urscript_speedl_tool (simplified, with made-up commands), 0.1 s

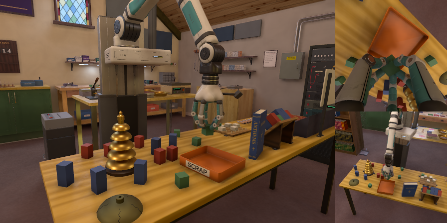R 150 188 721, 0 100 0, -94 0 -34, 26, tips 0 -23 146, 20 -6 145, 8 18 144, -7 18 144, -21 -6 146. Camera 1055, 0 19 98, 100 -2 0

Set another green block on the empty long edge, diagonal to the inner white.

speedl(in_tool([-0.108, -0.215, 0.021, 0.01, -0.01, -0.15]), a=5)
rq_move(238)
set_thumb([0.000, 0.000, 0.000])
set_index([0.000, 0.000, 0.000])
set_middle([0.000, 0.000, 0.000])
set_ring([0.000, 0.000, 0.000])
set_little([0.000, 0.000, 0.000])
